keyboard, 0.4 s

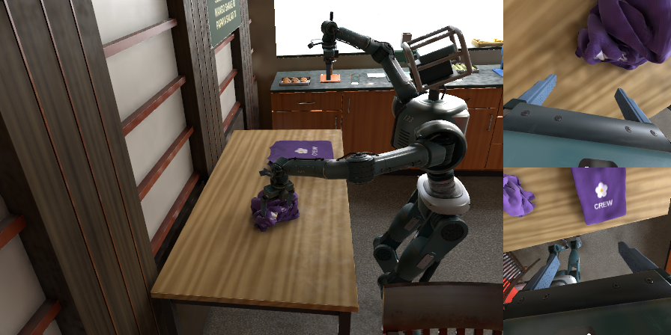R 328 494 1854, 0 100 1, 16 -1 99, 110. L 35 871 1311, -10 97 20, 86 -1 51, 110. Base. Camera 1811, -3 46 89, 100 7 0

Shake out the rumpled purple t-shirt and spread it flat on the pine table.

L> a25 f57 w29 i2 e8 j1
